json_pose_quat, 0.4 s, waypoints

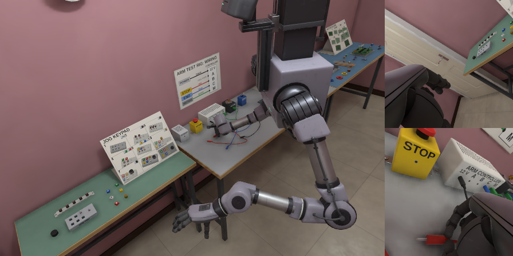R 269 -492 5, 0 0 -100, 3 -100 0, 0, tips 15 37 109, 21 52 110, 5 45 64, -12 42 57, -28 40 52. L 442 383 263, 43 27 -86, -89 26 -37, 96, tips 15 12 123, 26 -105 124, 5 -106 125, -16 -106 122, -40 -102 103. Base. Camera 351 886 1067, 5 -82 -58, -99 2 -12
{"right": {"position": [0.269, -0.492, 0.005], "rotation": [0.001, -1.000, -0.013, 0.000], "gripper": 0.000, "thumb": [0.015, 0.037, 0.109], "index": [0.021, 0.052, 0.110], "middle": [0.005, 0.045, 0.064], "ring": [-0.012, 0.042, 0.057], "little": [-0.028, 0.040, 0.052]}, "left": {"position": [0.442, 0.383, 0.263], "rotation": [0.261, -0.609, 0.748, -0.032], "gripper": 0.096, "thumb": [0.015, 0.012, 0.123], "index": [0.026, -0.105, 0.124], "middle": [0.005, -0.106, 0.125], "ring": [-0.016, -0.106, 0.122], "little": [-0.040, -0.102, 0.103]}, "base": [0.000, 0.000, 0.000]}

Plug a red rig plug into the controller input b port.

{"right": {"position": [0.257, -0.505, 0.061], "rotation": [-0.011, -0.996, 0.094, -0.009], "thumb": [0.016, 0.045, 0.105], "index": [0.020, 0.045, 0.106], "middle": [0.005, 0.045, 0.063], "little": [-0.027, 0.040, 0.052]}}
